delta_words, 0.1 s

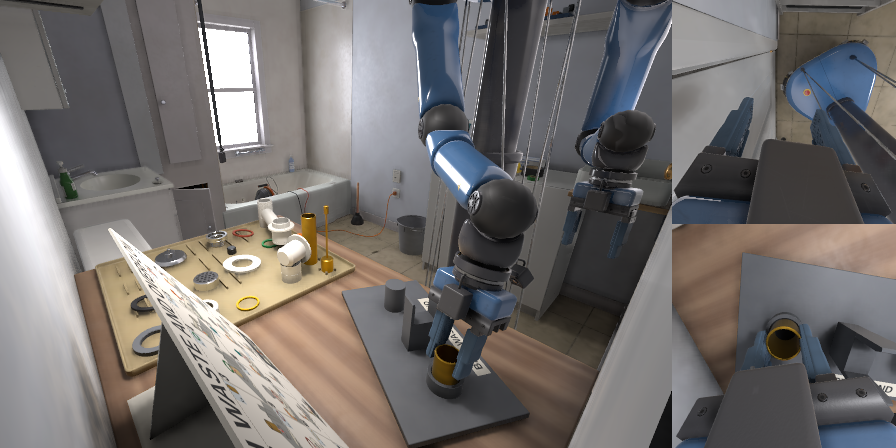R 159 356 344, -22 97 -14, -55 0 84, 36. L 518 297 581, -6 99 -10, -54 5 84, 70. Base. Camera 1268, 0 39 92, 100 1 0

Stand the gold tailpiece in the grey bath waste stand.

R left 1 down 1 tipaway 0 open 10 L right 0 B500500500
